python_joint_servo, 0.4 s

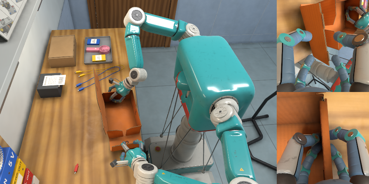R joints 111 32 -107 113 -125 67 72, 491 -53 30, 65 0 -76, -53 -72 -45, 14, tips 0 -9 122, 18 0 120, 0 18 120, -11 0 120. L joints 57 96 -61 111 -31 48 -43, 431 294 109, 19 -79 -58, 62 -37 70, 51, tips 0 32 123, 33 0 123, 0 -32 123, -32 0 123. Torso joints 377. Base. Camera 474 725 958, -11 -65 -75, -99 12 3
right.servo_j([1.930, 0.551, -1.876, 1.974, -2.177, 1.171, 1.260])
right.gripper.move(0.014)
right.move_thumb(0.000, -0.009, 0.122)
right.move_index(0.018, 0.000, 0.120)
right.move_middle(0.000, 0.018, 0.120)
right.move_ring(-0.011, 0.000, 0.120)
left.servo_j([0.991, 1.672, -1.066, 1.938, -0.533, 0.840, -0.745])
left.gripper.move(0.051)
left.move_thumb(0.000, 0.032, 0.123)
left.move_index(0.033, 0.000, 0.123)
left.move_middle(0.000, -0.032, 0.123)
left.move_ring(-0.032, 0.000, 0.123)
torso.move(0.377)
base.move(0.000, 0.000, 0.000)

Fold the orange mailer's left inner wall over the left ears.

right.servo_j([1.927, 0.547, -1.876, 1.973, -2.184, 1.171, 1.268])
right.gripper.move(0.000)
right.move_thumb(0.000, -0.006, 0.121)
right.move_index(0.016, 0.005, 0.119)
right.move_middle(0.001, 0.013, 0.118)
right.move_ring(-0.011, 0.000, 0.119)
left.servo_j([1.067, 1.640, -1.147, 1.969, -0.822, 0.835, -0.503])
left.gripper.move(0.052)
